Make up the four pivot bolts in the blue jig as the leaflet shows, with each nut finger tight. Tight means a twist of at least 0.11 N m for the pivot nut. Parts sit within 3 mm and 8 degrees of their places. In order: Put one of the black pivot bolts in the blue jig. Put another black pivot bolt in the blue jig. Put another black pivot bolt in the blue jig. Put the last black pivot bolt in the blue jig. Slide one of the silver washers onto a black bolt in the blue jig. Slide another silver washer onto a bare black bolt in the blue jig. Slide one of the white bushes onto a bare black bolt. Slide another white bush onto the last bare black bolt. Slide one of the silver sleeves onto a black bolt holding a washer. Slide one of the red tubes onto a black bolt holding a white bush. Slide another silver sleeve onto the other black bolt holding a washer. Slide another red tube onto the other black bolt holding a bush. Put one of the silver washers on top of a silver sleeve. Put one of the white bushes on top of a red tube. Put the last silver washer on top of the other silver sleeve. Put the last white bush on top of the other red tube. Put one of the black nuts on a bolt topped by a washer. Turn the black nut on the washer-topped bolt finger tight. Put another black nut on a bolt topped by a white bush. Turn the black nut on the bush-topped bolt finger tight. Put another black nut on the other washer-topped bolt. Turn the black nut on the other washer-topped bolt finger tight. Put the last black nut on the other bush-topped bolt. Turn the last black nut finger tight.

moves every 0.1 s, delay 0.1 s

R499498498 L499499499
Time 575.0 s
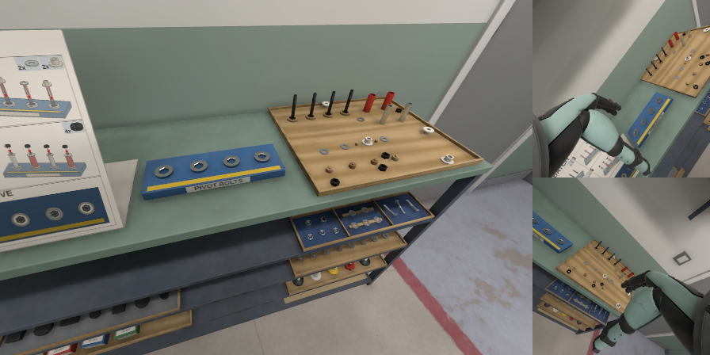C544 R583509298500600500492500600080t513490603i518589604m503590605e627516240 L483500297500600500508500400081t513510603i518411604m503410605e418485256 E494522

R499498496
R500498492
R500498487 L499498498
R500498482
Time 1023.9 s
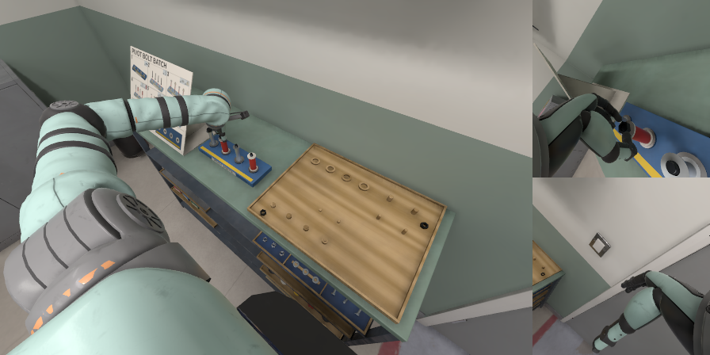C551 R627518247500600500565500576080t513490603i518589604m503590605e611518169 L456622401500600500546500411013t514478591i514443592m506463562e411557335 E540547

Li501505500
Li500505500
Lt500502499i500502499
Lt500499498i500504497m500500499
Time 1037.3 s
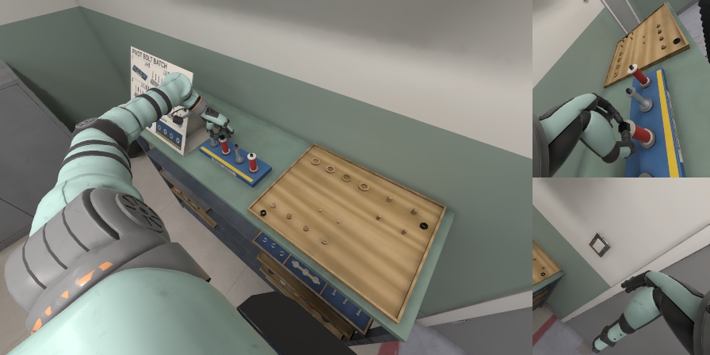C551 R627519247500600500565500576080t513490603i518589604m503590605e611518169 L457623401500600500400500505010t515477590i515446592m505462553e416568336 E540547

L500498499500499500500m500501504
L499498499500483500500i499498500m500500505
L499499499500461500500m500500505
L499498499500449500500m500500505
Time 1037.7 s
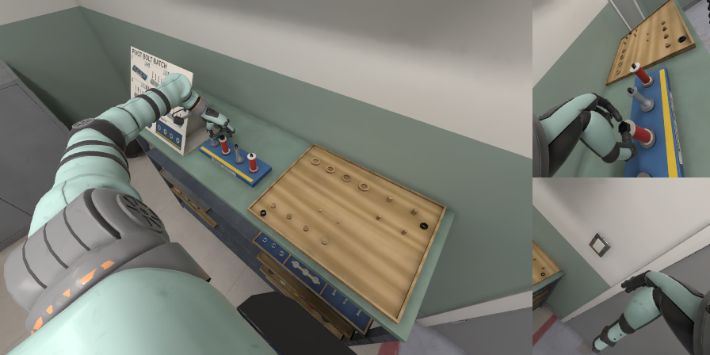C551 R627519247500600500565500576080t513490603i518589604m503590605e611518169 L457623401499600500401499485013t515479590i514443591m505463557e409564332 E540547

L499498499501446500500m500501504
L500498498501452500500m500501503e497450500
L501498498501460499500
L500498498501464499500
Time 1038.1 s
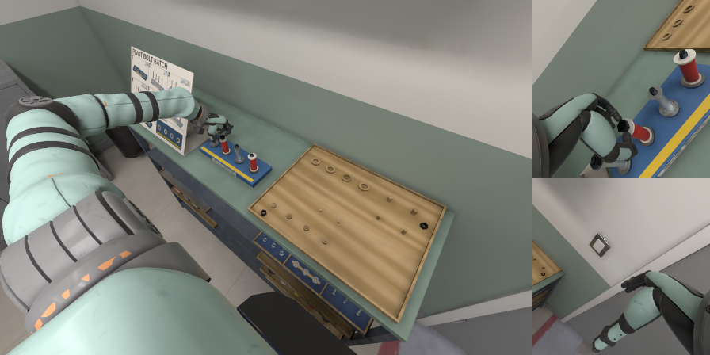C551 R627519248500600500565500576080t513490603i518589604m503590605e612518170 L457624402498600499438498421013t515479590i514443591m505464562e406546331 E540547

L499498498500462499500
L498498499500457499500
L498497500501452500500
L499497500501448501500
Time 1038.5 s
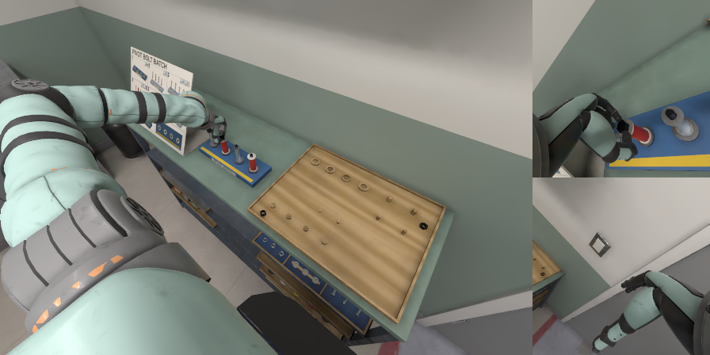C551 R627519248500600500565500576080t513490603i518589604m503590605e611518169 L456624401500600498496498400013t515479590i514443591m505464562e407549332 E540547

L500497499501455501500
L501498499501476501500
hold
hold
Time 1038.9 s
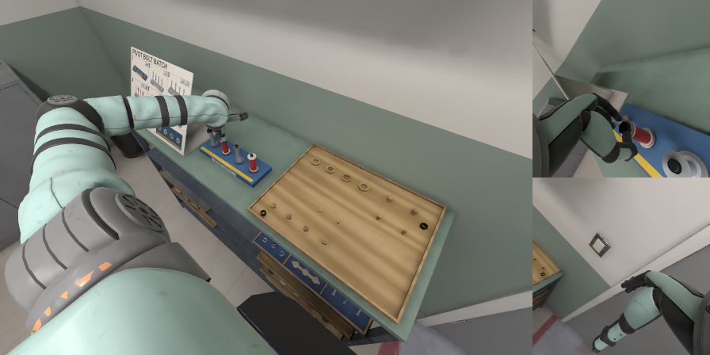C551 R627519248500600500565500576080t513490603i518589604m503590605e611518169 L456623401500600500546499411013t515479590i514443591m505464562e411555335 E540547

hold
hold
Lt500498500i500501500
Lt500495500i501505500
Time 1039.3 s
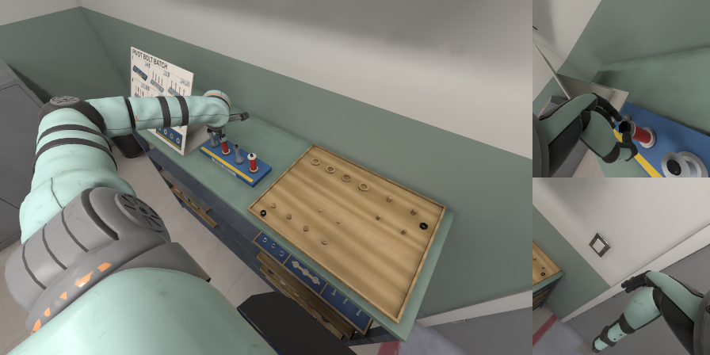C551 R627519247500600500565500576080t513490603i518589604m503590605e611518169 L456623401500600500545500411013t515479590i514443591m505464562e411556336 E540547

hold
Li501505500
Lt500498500i500505500
Lt500502500i500501500
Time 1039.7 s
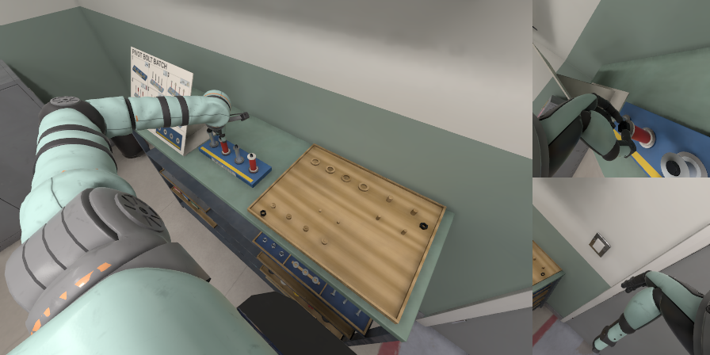C551 R627519247500600500565500576080t513490603i518589604m503590605e611518169 L456623401500600499545499411007t515475591i515447592m505464562e411556335 E540547

Lt500499498i500503498m500500499
Lt500495497i501504497m500500497
L500499499500501500500t500494497i501505497
L500498499500518500500t500493498i501506498m500500497
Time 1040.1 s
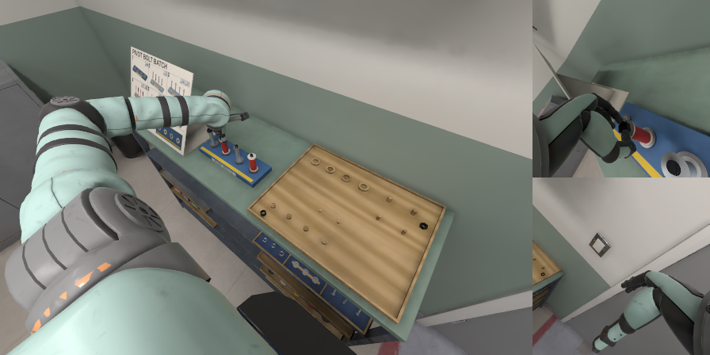C551 R627519247500600500565500576080t513490603i518589604m503590605e611518169 L456623401500600499545499411006t515475590i515449591m506464560e411556335 E540547

L500498500500541500500m500500497
L500499499500550499500
L500499498499549499500m500500497
L500499499500545499500
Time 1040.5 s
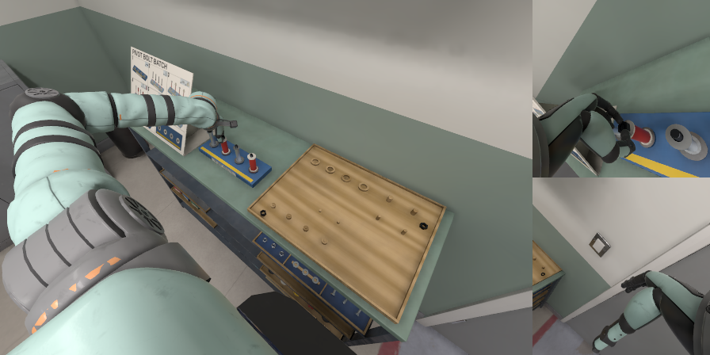C551 R627519247500600500565500576080t513490603i518589604m503590605e611518169 L457624401499600498488498401006t514475590i515449591m506464557e406546331 E540547

L500499500501539499500
L500499501501535499500t501494497m500500498
L500499501500537500500e495529497
L500498500500545500500
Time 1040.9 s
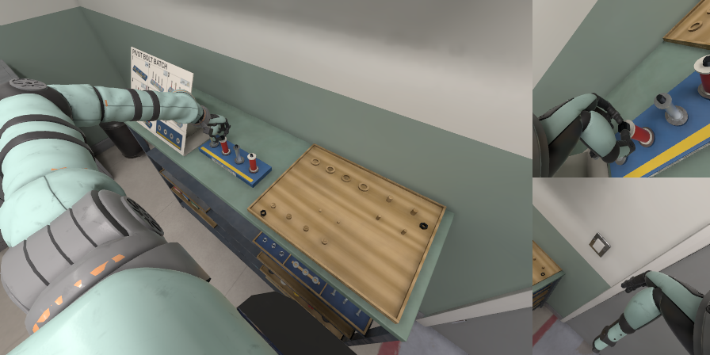C551 R627519248500600500565500576080t513490603i518589604m503590605e611518169 L457623402498600499434498425005t515474590i515449591m506464554e405550330 E540547

L499498499500552499500
L501499499500554498500m500499499
L502499498500546499500
L502499498500525500500
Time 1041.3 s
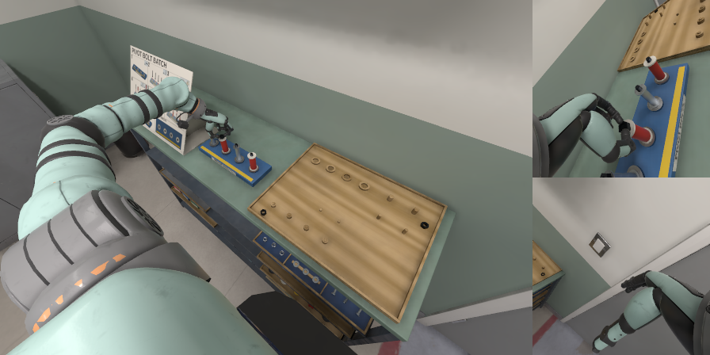C551 R627518247500600500565500576080t513490603i518589604m503590605e611518169 L457623401500600500400500491006t515474590i515449591m506463553e414567335 E540547

L501498498500508501500
hold
hold
Lt500496499i501504498
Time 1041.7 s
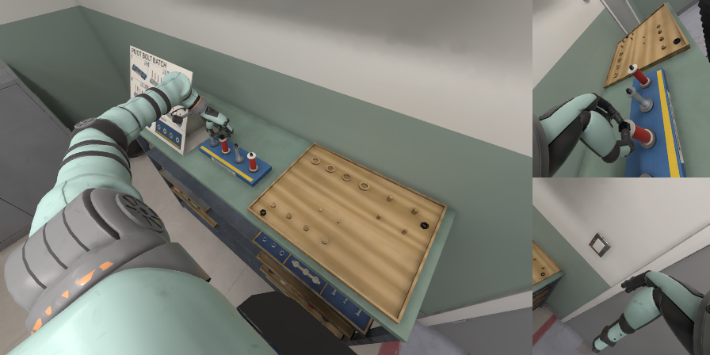C551 R627518247500600500565500576080t513490603i518589604m503590605e611518169 L457623401500600500400500505006t515474590i515449592m506463553e415568336 E540547

Lt500499500i500501500
Lt500501500i500499500
Lt500502500i500498500
Lt500503501i500498500
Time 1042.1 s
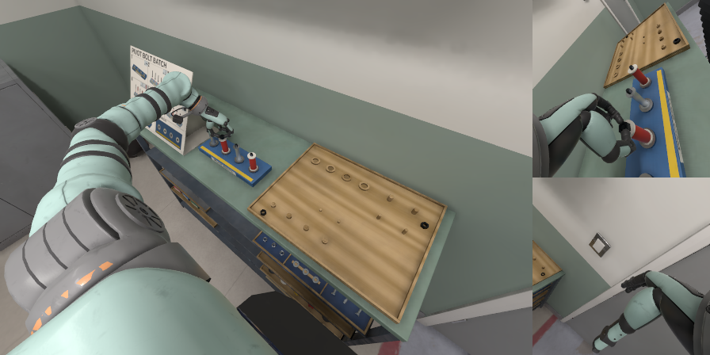C551 R627518247500600500565500576080t513490603i518589604m503590605e611518169 L457623401500600500400500505008t515476590i515448592m506463553e415568336 E540547

Lt500503501i500497500
Lt500503500
Lt499501499i499497500m500501504
Lm500501506
Lm500501507
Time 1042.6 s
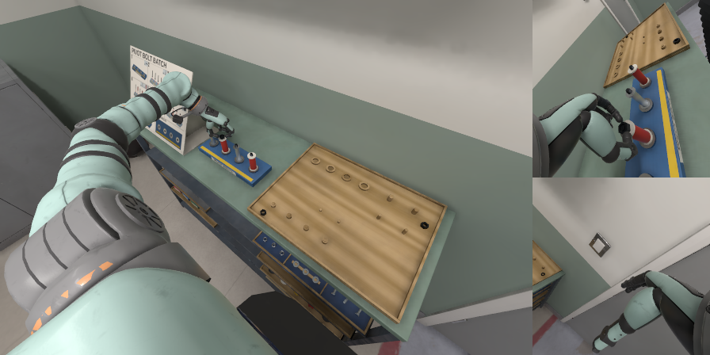C551 R627518247500600500565500576080t513490603i518589604m503590605e611518169 L457623401500600500400500505012t515479590i514444592m506463555e415568336 E540547

L499499499500491500500m500500505
L499499499500469500500m500500504
L499498499500452500500
L498498499500447500500
